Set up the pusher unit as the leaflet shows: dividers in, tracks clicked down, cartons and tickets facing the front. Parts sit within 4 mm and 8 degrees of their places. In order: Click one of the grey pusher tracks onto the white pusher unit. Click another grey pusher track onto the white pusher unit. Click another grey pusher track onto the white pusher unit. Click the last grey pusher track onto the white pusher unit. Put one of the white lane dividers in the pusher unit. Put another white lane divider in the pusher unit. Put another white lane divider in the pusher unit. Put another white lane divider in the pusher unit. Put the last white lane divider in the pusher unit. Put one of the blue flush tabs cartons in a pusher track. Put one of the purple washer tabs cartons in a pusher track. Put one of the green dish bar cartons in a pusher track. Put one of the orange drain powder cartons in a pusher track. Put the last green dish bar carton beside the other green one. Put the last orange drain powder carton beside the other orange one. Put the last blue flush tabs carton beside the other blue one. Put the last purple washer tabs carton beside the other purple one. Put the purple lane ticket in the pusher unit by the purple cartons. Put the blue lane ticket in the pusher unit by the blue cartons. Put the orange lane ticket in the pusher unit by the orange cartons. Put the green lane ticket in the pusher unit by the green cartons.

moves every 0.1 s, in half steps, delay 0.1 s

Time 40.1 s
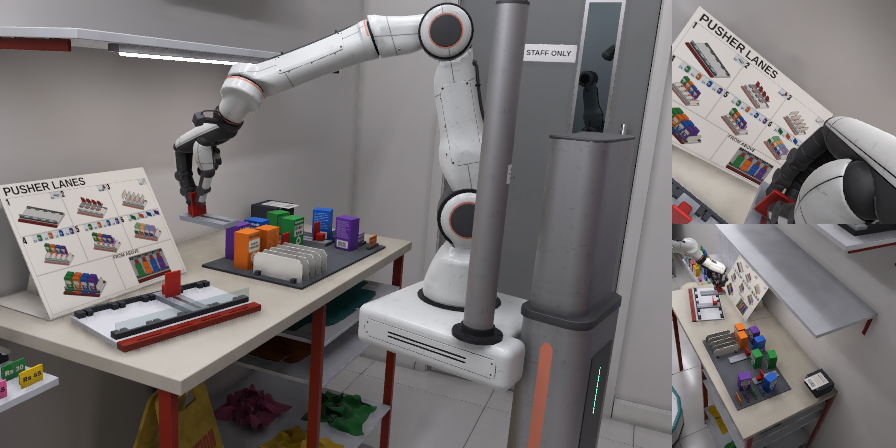C513 R422573601501599512421493561000t521556676i534576678m509577678r485561579l469560572e549479564

R430556399500506498500
R438574412500506498500
R447588425500504498500
R466594449
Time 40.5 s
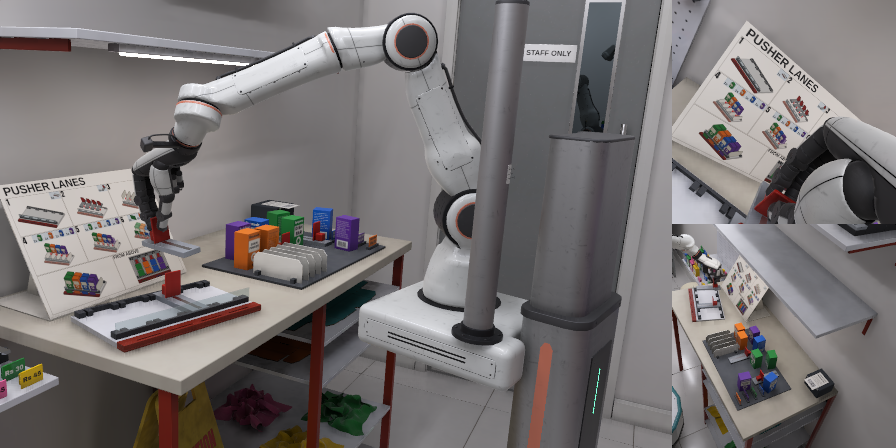C513 R406587577504599514424494565000t521556676i534576678m509577678r485561579l469560572e525488557

R481590471
R494570487498500502500
R500542498
R502518502
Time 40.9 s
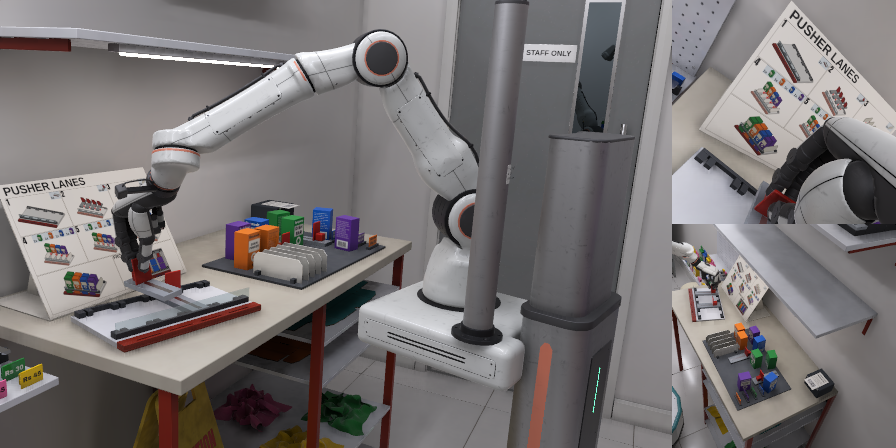C513 R401605570505599514425494566000t521556676i534576678m509577678r485561579l469560572e517494555

R504504502
hold
hold
hold
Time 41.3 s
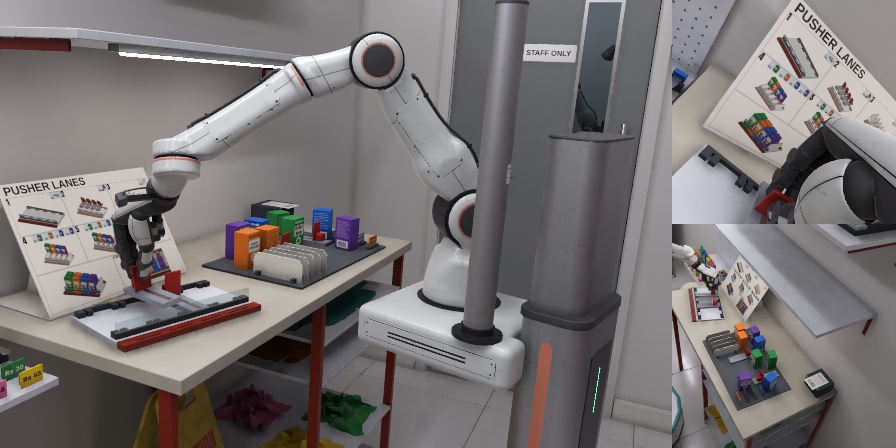C513 R401606570504599513425494566000t521556676i534576678m509577678r485561579l469560572e517494555

hold
R504498502
R503496504
Rt502522492i497488495
hold
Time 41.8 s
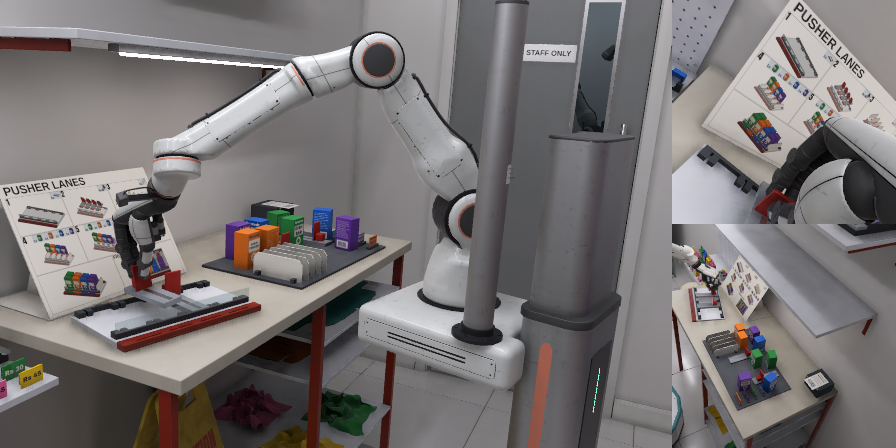C513 R401606571504599513425494566000t521556676i534576678m509577678r485561579l469560572e517494555

hold
R506500499507502511500
R508502499510502519500
R509510495506500515500
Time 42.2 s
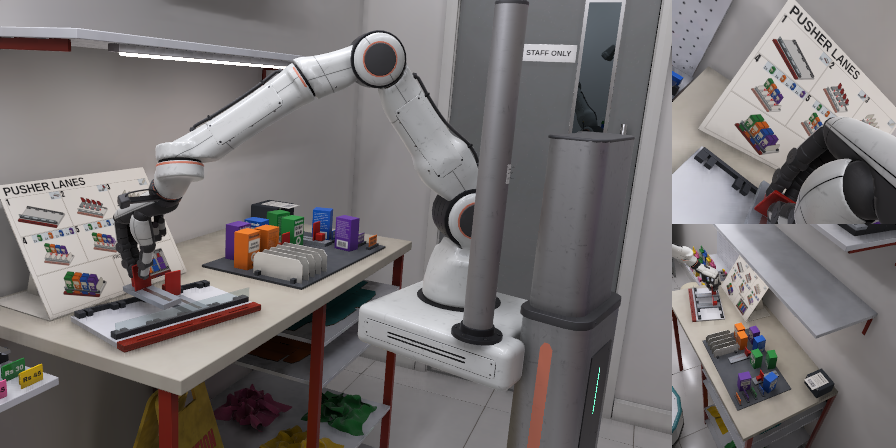C513 R401606571499599516426489566000t521555676i533576678m509576678r485561579l469560572e518493555

R507518495
R504522499
R502512500
R504506499498500498500
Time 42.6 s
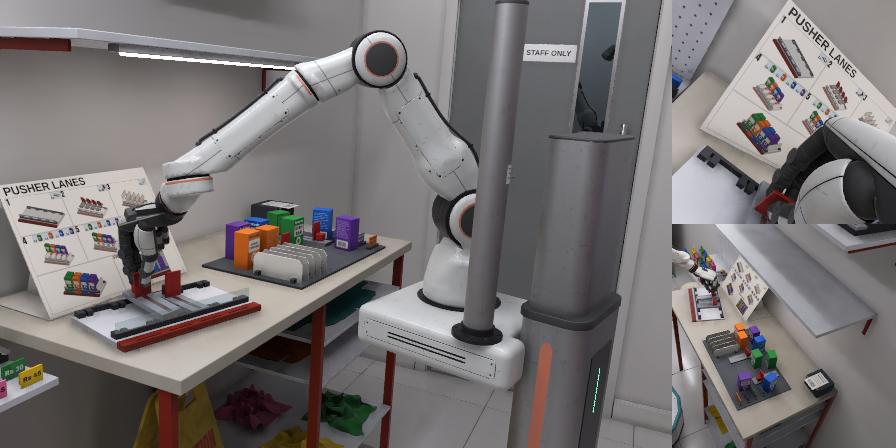C513 R402610571495598517426484566000t521555676i533576678m509576678r485561579l469560572e518493554

R506504497497500496500
R502504500495500495500
R500504502495500495500
R498502502
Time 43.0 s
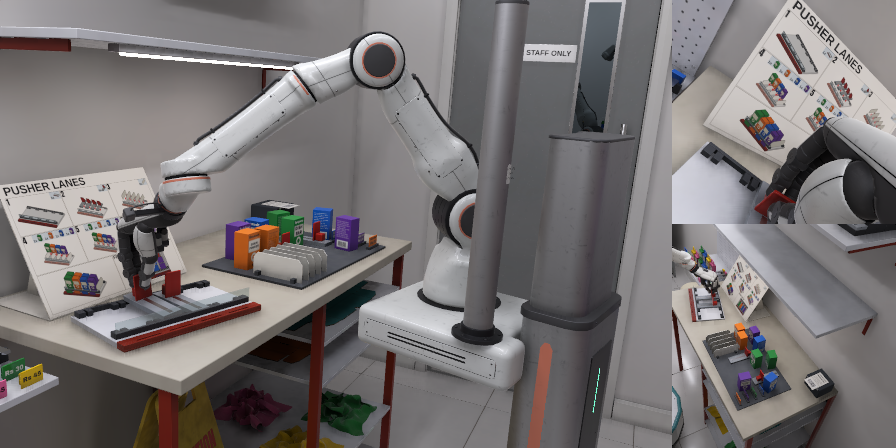C513 R402612570498599514426489566000t521556676i533576678m509577678r485561579l469560572e517494554

R498498500
R498498498
R500498498498500502500
R504500502493500505500
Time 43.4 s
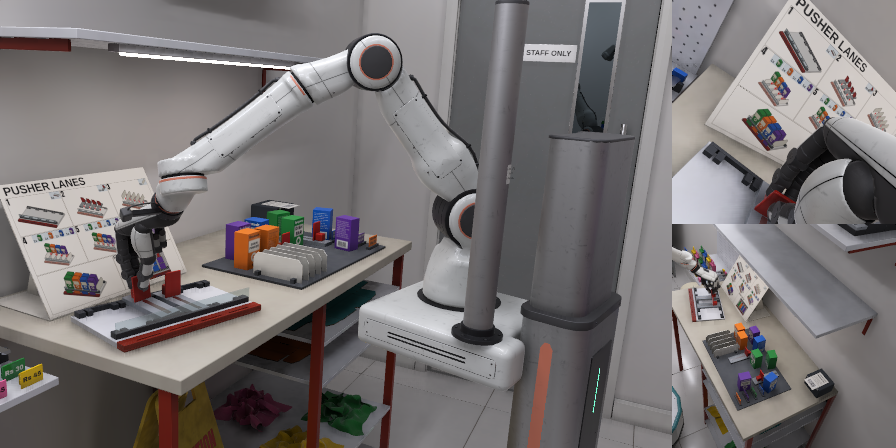C513 R401612570499599514426490566000t521555676i533576678m509576677r485561579l469560572e516495554

R509500507489500511500
R511502509488500513500
R511506509489500511500
R507506505
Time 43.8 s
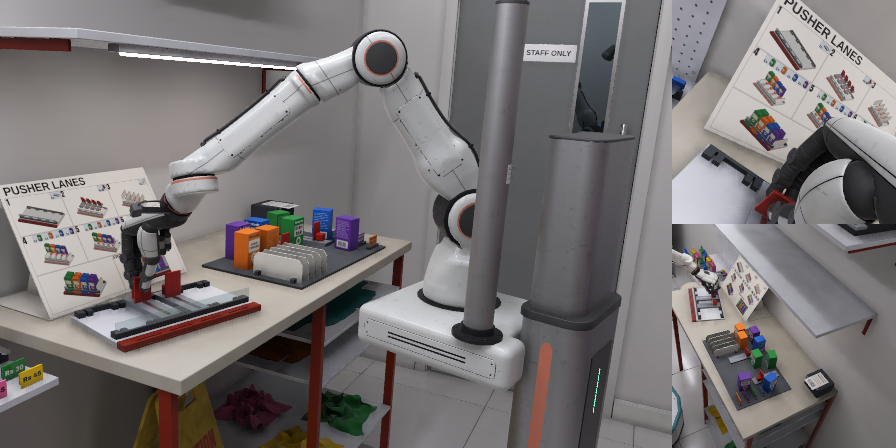C513 R402613571492599507426490567000t521555676i533576678m509576677r485561579l469560572e518493556

R506504503
hold
hold
hold
hold
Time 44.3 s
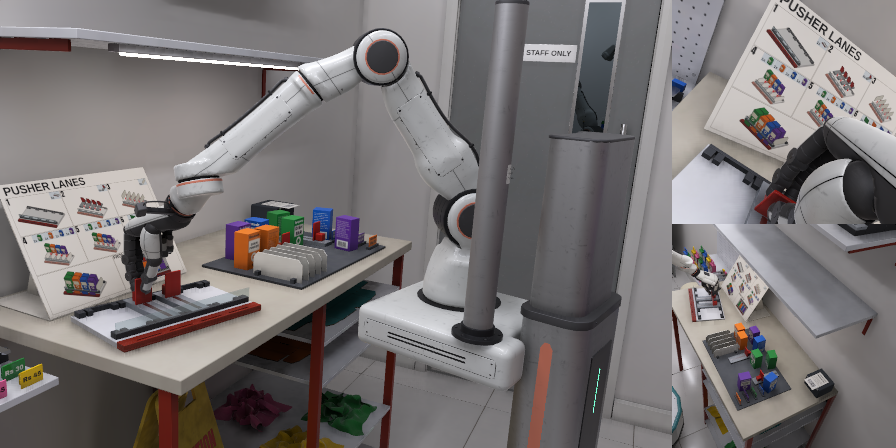C513 R403614571491599505426490567000t521556676i533576678m509576677r485561579l469560572e519492557

R504500500
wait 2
R504508500t503533485i496483492m499485491l501499501
R504516500t504538482i495481491m499482490
R504524500t504539482i495479491m498481490
R504530500
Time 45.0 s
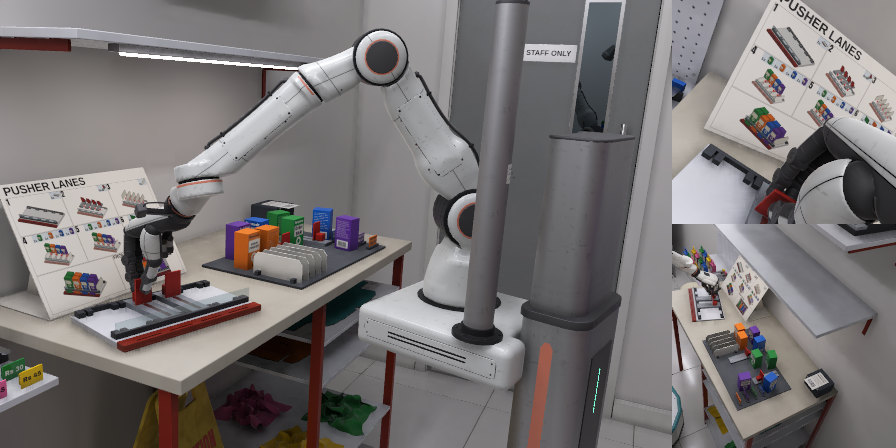C513 R402614571491599505426490567000t521556676i533576677m510576677r485561579l469559572e519492557

R504532500t506540481i497480491m498481490
R508532503
hold
hold
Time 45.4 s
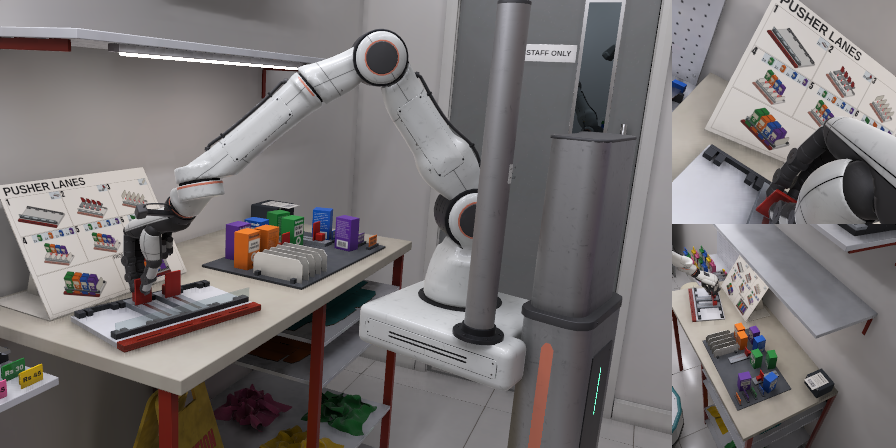C513 R402615571490599505427489567000t520557676i534576678m507576677r485561580l469559573e518493557

R506540503
R506546503
R508552503
R508554503
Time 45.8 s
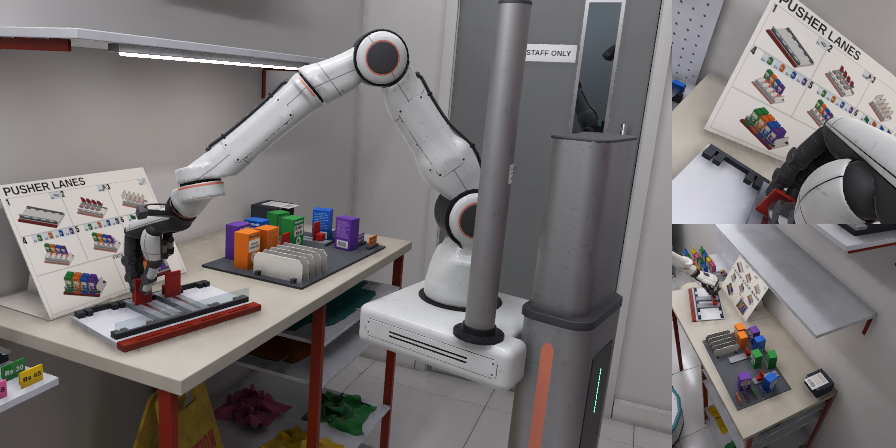C513 R402615571489599505427489567000t521557676i534576677m508576677r485561580l469559573e518493557

hold
R506552503
R506534503
R504516502
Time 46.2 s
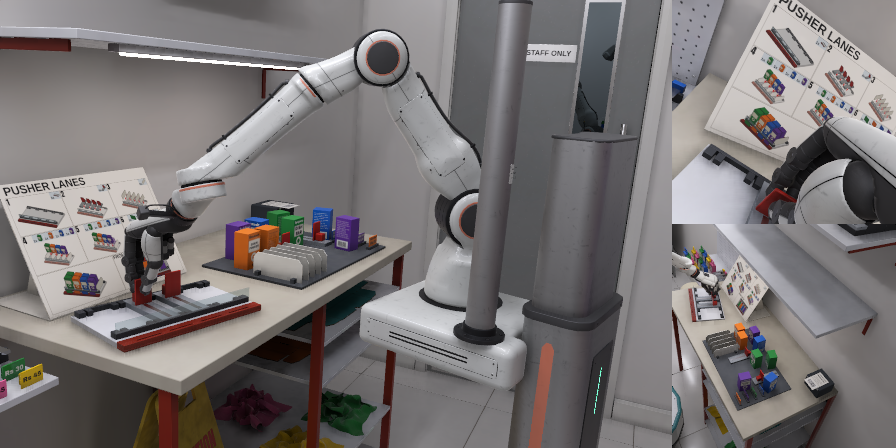C513 R402615571489599505427488567000t521557675i534576677m508577677r485561580l469559573e518493557

R504502502
R504490502
R502490502
R502490502
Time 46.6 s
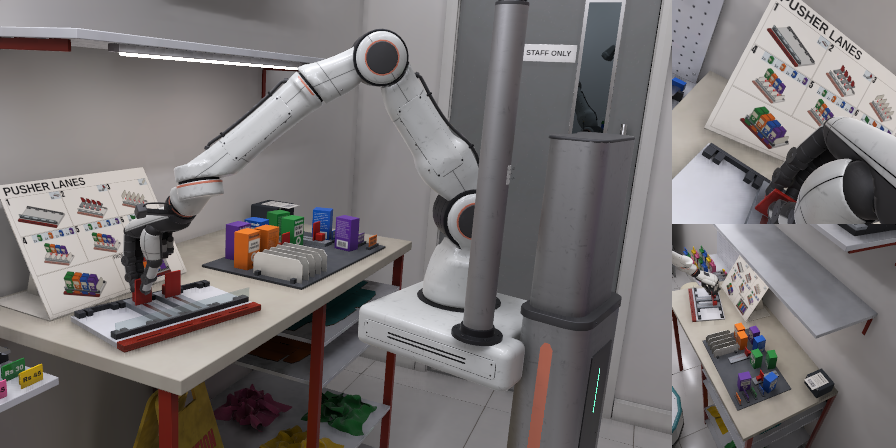C513 R403614571491599505427490567000t521557676i534576678m508577677r485561580l469559573e519492557

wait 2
Rt502521492i497490496m500490495
R502492500t499500500i500499500m500499500l500500501
Rt500499500i500501500m500501500l500500501
R504492500t500499500i500502500m499502500l501500500
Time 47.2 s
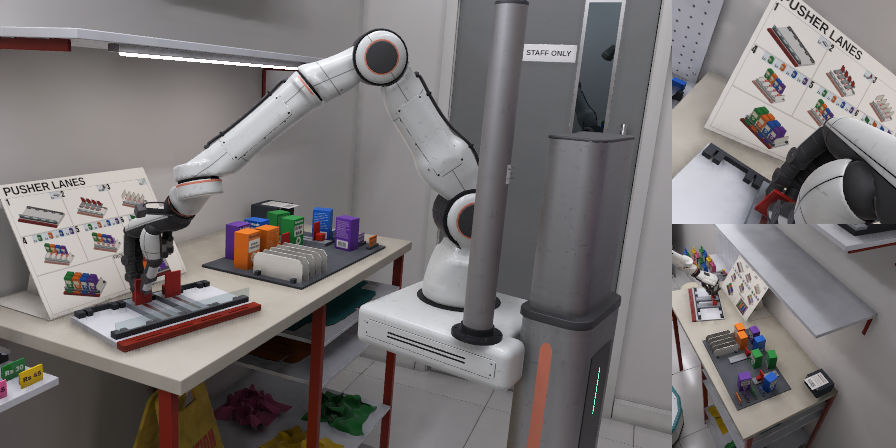C513 R403614571491599505426490567001t521555676i535577678m509577678r485561580l469559573e519492557

R504492500t500499499i500502499m500502499l501500500
R502490500t500498499i500503499m500502499
R502484500t500496500i500505500m500504500r501497504l501498503
R502474500r500498504l500499505
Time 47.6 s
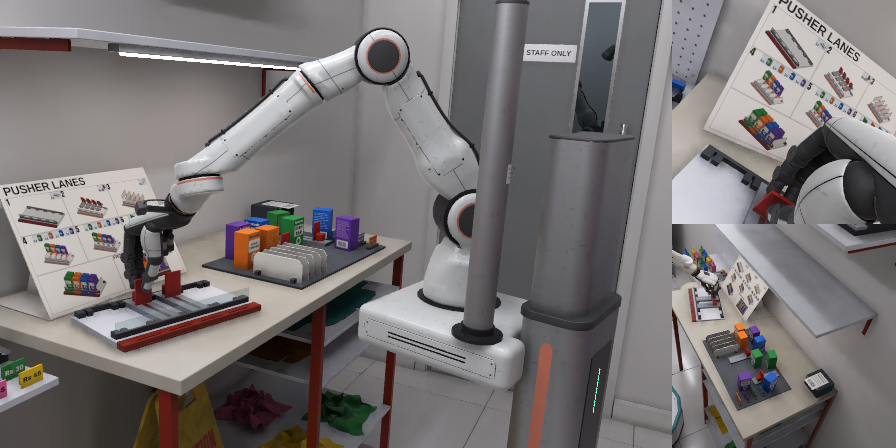C513 R403613572491599505426490567005t521553676i534579677m508580677r485561580l469559573e520492557

R504458500i499503501m501503501r500497509l501497507
R504442502r500500506l501499504
R510436513500498500500r500499504l501500502
R520436531500496500500r500500503l501500502
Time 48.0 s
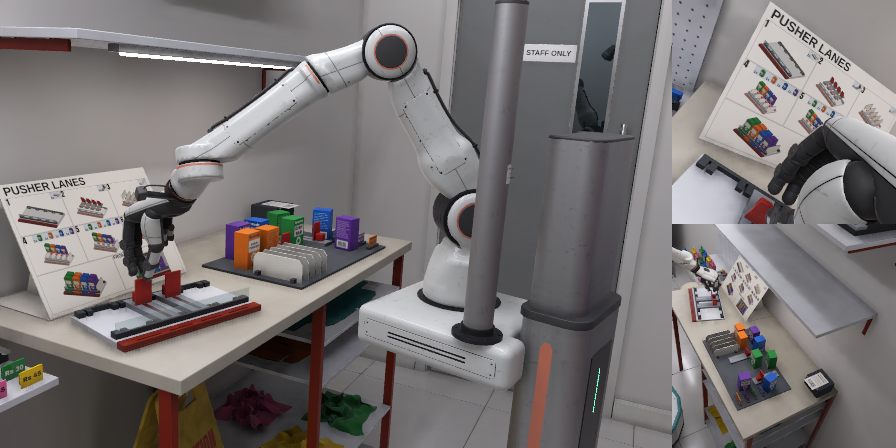C513 R403603572491599505426490567013t521550676i534584678m509583678r486558588l469556580e526488558

R535432559500494500500r500500503
R548430583500494500500r500500503l500500502
R558434600500494498500r500500503l500500502
R560444604500494498500l500500502
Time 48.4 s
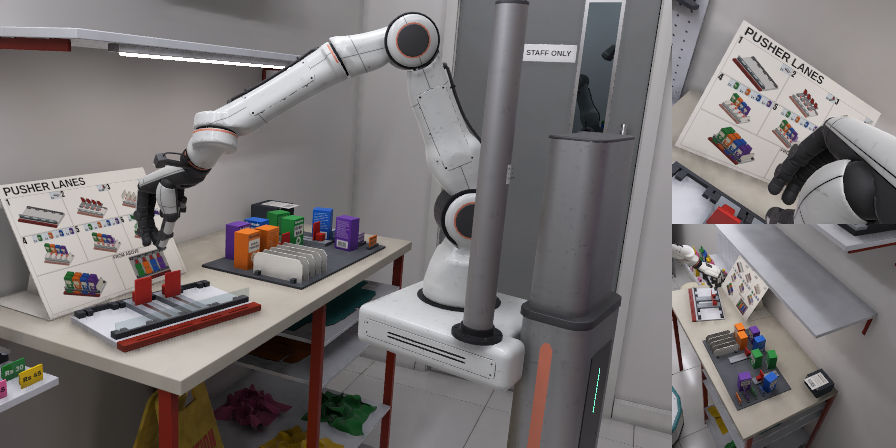C513 R411589586490599505424490564013t521550676i534584678m509583678r486558591l469556582e540482563

R561454606500494500500r500499502
R563462609502496500500l501499501
R565468611502496498500l501499501
R565474613502494498500
